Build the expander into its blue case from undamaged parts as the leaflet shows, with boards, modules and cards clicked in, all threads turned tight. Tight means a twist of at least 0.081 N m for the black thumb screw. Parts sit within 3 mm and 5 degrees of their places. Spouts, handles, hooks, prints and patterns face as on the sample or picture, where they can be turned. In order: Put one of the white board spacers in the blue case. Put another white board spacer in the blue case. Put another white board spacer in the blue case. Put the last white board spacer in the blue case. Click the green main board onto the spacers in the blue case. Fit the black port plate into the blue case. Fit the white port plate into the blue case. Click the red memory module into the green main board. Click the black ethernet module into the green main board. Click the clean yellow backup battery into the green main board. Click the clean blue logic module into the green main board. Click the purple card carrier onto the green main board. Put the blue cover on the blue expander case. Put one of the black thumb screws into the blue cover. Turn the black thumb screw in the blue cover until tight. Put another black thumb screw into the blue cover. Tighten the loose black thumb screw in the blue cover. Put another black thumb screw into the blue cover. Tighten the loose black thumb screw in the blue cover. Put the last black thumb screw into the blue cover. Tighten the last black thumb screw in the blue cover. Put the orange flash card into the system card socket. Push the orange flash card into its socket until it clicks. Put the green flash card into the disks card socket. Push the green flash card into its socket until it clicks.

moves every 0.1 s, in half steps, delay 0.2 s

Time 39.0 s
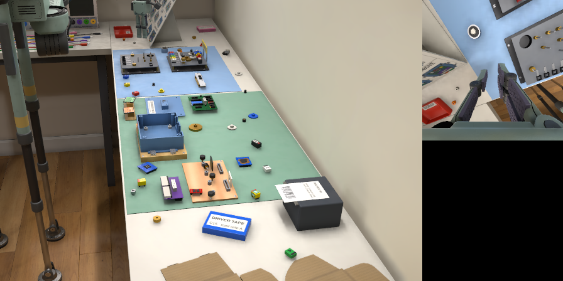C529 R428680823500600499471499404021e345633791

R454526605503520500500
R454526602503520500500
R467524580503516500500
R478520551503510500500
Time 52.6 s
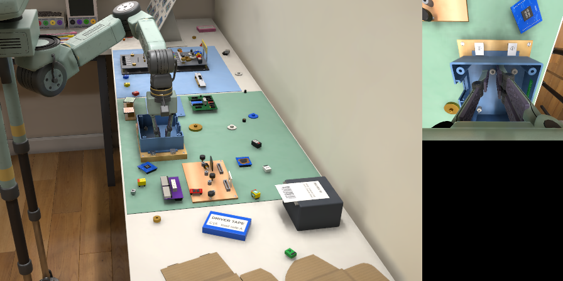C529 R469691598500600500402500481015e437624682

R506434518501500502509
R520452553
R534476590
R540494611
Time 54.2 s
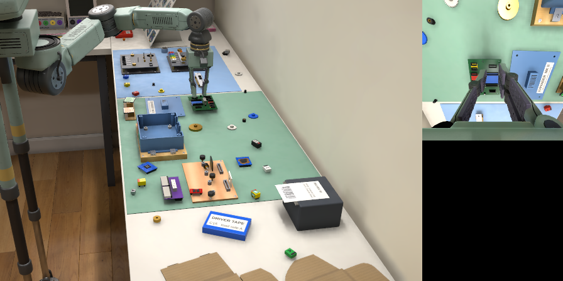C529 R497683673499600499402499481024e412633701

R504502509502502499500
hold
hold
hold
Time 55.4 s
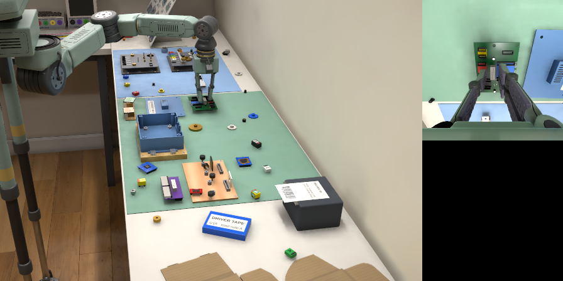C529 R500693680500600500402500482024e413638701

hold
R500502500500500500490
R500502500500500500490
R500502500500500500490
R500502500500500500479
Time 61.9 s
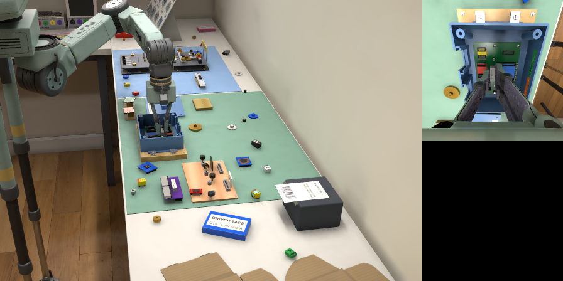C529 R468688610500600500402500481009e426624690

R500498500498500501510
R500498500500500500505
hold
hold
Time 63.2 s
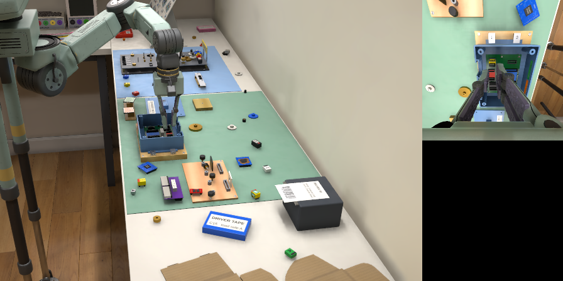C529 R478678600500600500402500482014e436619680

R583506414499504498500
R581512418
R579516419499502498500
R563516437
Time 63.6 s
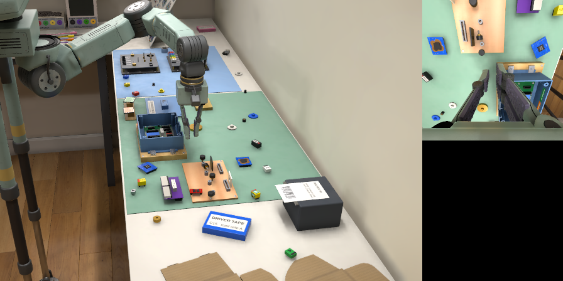C529 R496679581499600500401499484014e452621660

R544512456500502497500
R523506477
R508504494
hold
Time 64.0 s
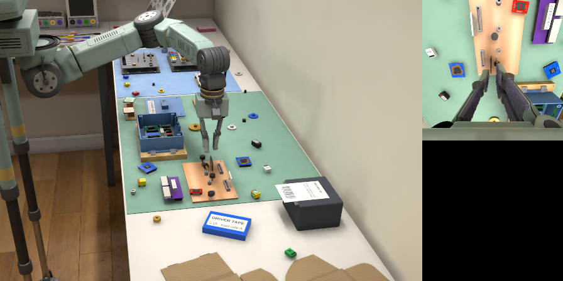C529 R506681571499600500401499485014e459623648

hold
hold
R502524499
R502544499
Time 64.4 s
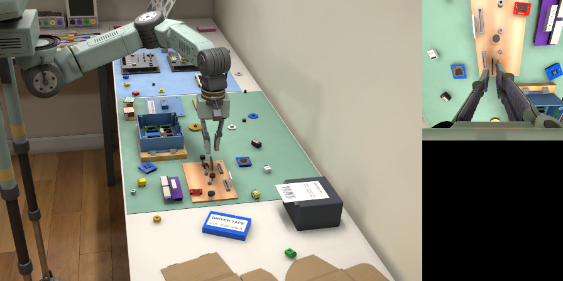C529 R506681571500600500401500485014e459623648

R500544500
R498532501
R500516500
hold
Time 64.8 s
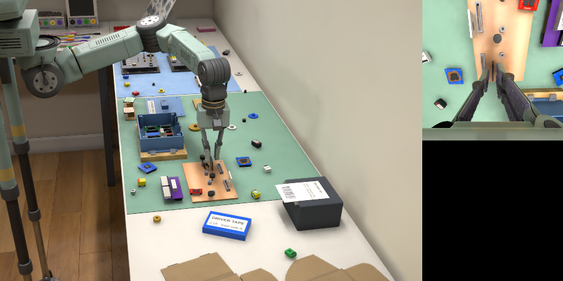C529 R506690571500600500401500485014e460627649

R500500500
R498500501500500500486
hold
hold
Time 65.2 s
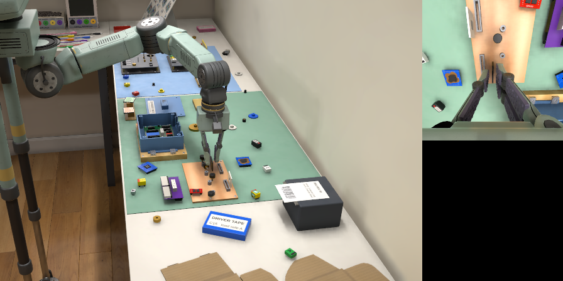C529 R506690571500600500401500485011e460627649

hold
hold
hold
hold
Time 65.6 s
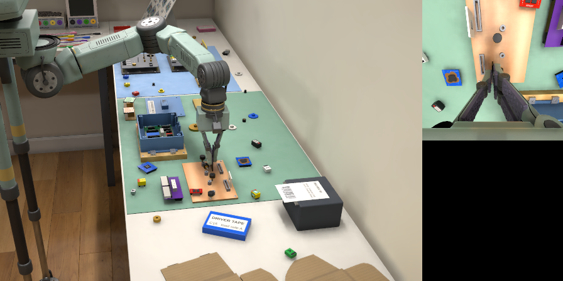C529 R506690571500600500401500485003e460627649

hold
hold
hold
R500480500
R498460504
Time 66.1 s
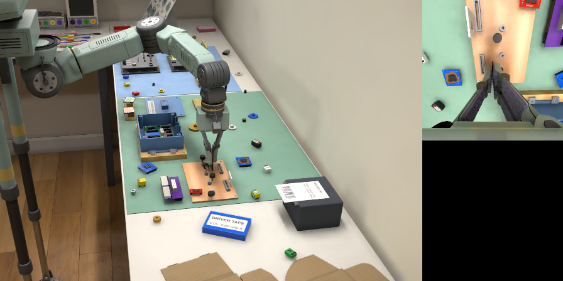C529 R506690571500600500401500485002e460627649

R482446526
R465444552498498501500
R447446576500496503500
R437456589
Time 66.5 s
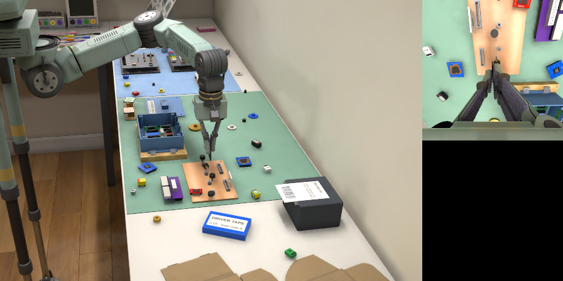C529 R502680576501600499401500485002e456622655

R430470596500498503500
R429482598500496503500
R441494581
R458500557
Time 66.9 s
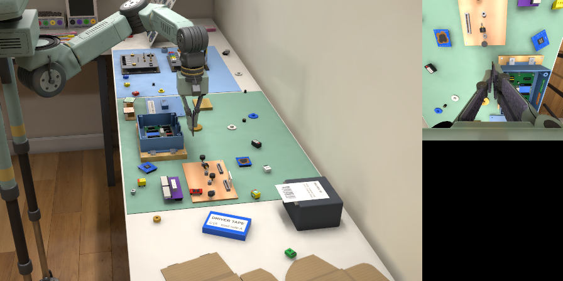C529 R488673596500600499402500482002e441618674

R478502530
hold
R498500501501498502500
hold
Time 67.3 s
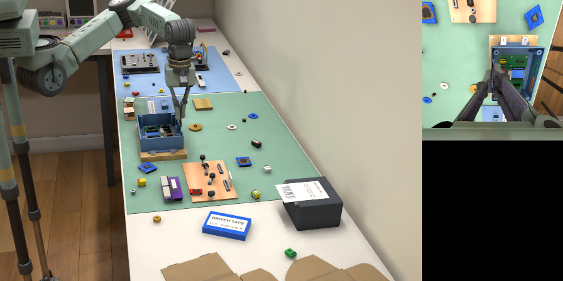C529 R482672604499600499402499482002e435618681

hold
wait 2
R500512500500502500500
R500522500
R500518500
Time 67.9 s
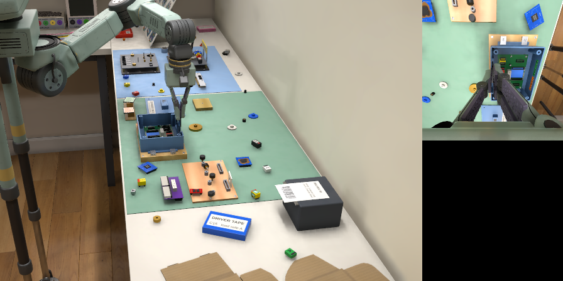C529 R482673604499600499402499481002e435618681

hold
hold
hold
R501502502
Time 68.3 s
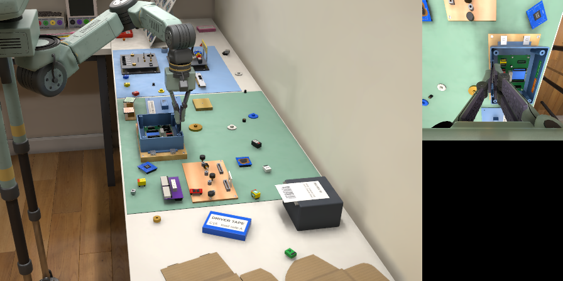C529 R482676604499600499402499482002e435619681

R501506502
R500510500
R500510500
R500510500501500502500
R500510500
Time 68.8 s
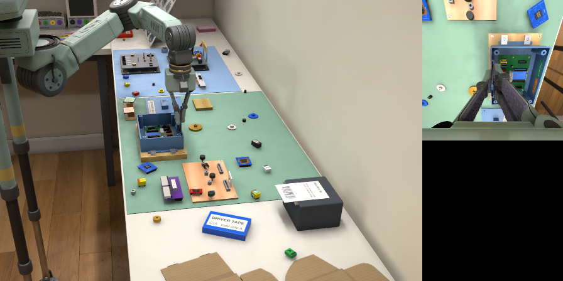C529 R482677604499600499402499482002e435620682

R500510500
R500510500
R500510500
R500510500
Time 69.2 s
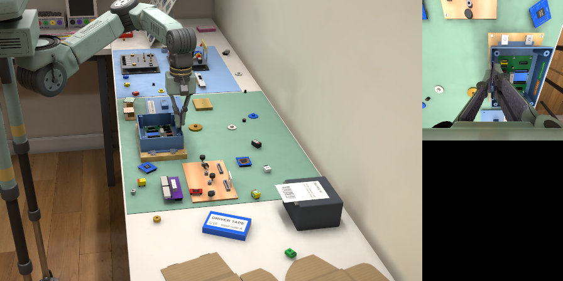C529 R482679604498600500402498482002e436621681

R500510500
R500510500
R500510500
R500510500
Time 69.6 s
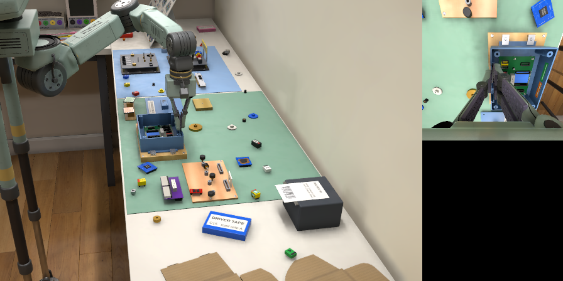C529 R482682604498600500402498482002e436622682

R500508500
R500500500
hold
hold
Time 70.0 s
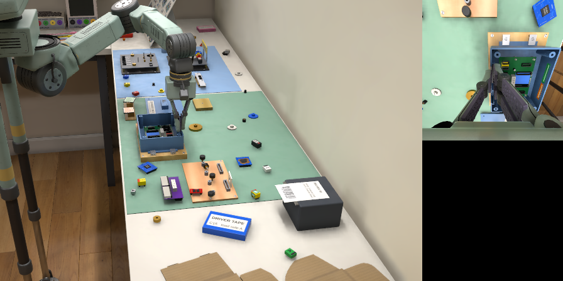C529 R482682604498600500402498482002e436622682

hold
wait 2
R500500500500500500510
R500498500500500500503
hold
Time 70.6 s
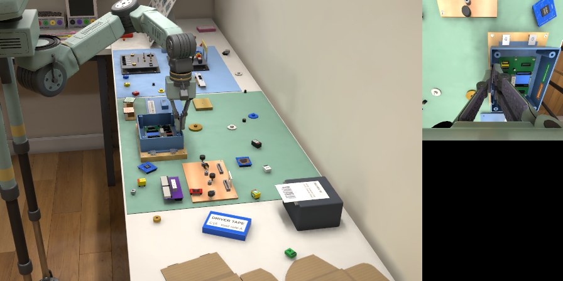C529 R482682604498600500402498482003e436622682

hold
hold
hold
hold
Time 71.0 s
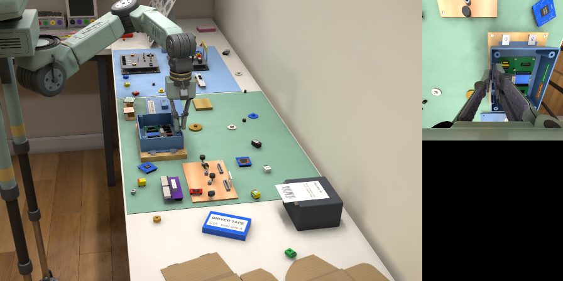C529 R482682604498600500402498482008e436622682

R507486490500500500507
R516474475
R539478442
R560490414502502499500
R569500399
R572506394499502498500
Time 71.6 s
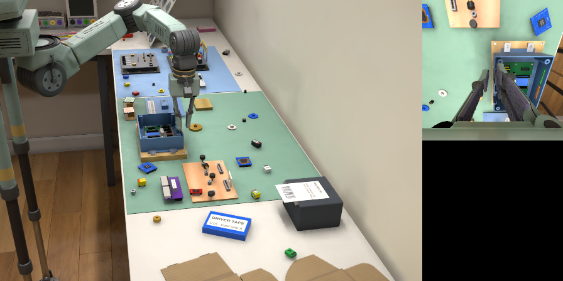C529 R490678593498600500402498482015e445620671

R572508394
R569510396500502497500
R569510396
R571510398499502496500
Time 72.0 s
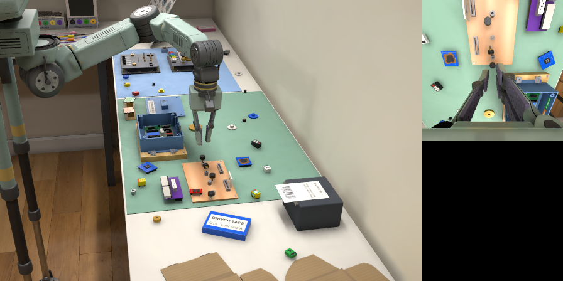C529 R503679573498600500401498483015e459622647

R558510418
R541506441
R523502467
hold
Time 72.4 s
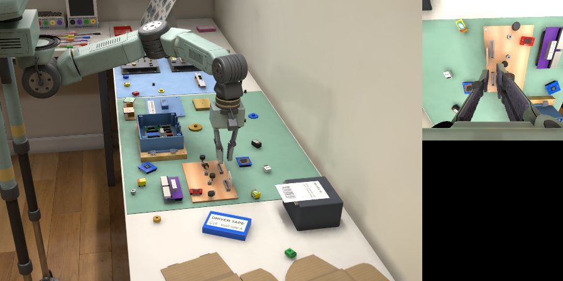C529 R517681553498600500401499484015e465626624

R501502502499502498500
hold
hold
hold
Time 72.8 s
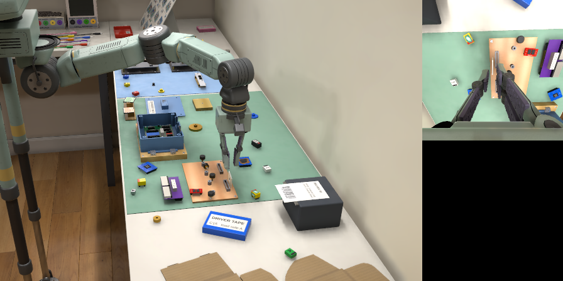C529 R518681551499600500401499485015e465627623

R500524500
R500546500
R501546502502500499500
R500528500
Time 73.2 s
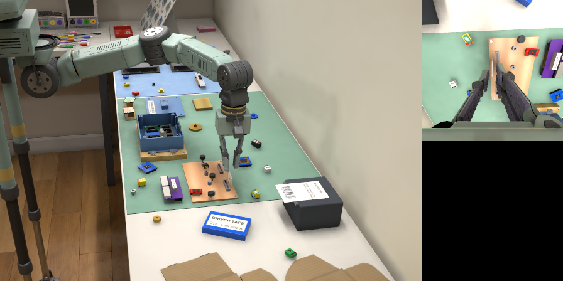C529 R519686551499600500401499485015e466629624

R499514498
hold
hold
R500500500500500500485
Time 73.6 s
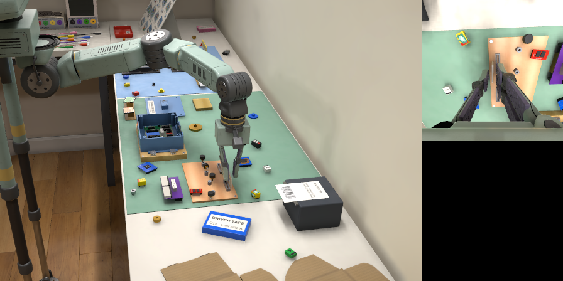C529 R519690551500600501401500485015e466631624

hold
hold
hold
hold
hold
